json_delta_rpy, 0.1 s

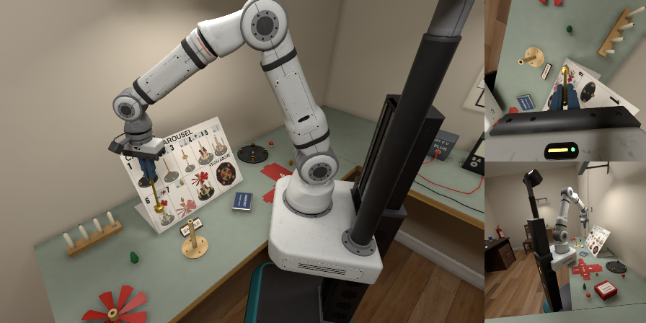R 546 106 252, 0 1 -100, 100 -7 0, 7. Base. Camera 156 649 725, 15 -80 -58, -98 -18 -1

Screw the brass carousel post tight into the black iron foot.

{"arm": {"position": {"x": -16.2, "y": -23.1, "z": 4.9}, "rotation": {"roll": 0.0, "pitch": 0.0, "yaw": 1.0}, "grip": 0.00}}
